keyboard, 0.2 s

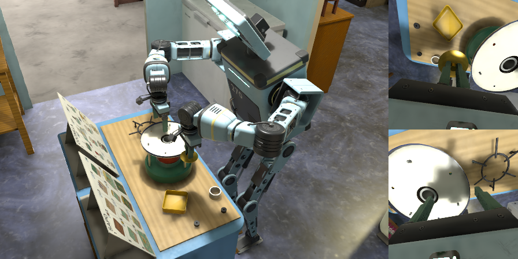R -130 1024 1269, 1 100 0, -45 0 89, 98. L 2 1011 1056, 0 100 1, -46 -1 89, 14. Base. Camera 1247, 1 64 77, 100 -2 0

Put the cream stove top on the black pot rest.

R> f1 L> d18 f35 s26 x13
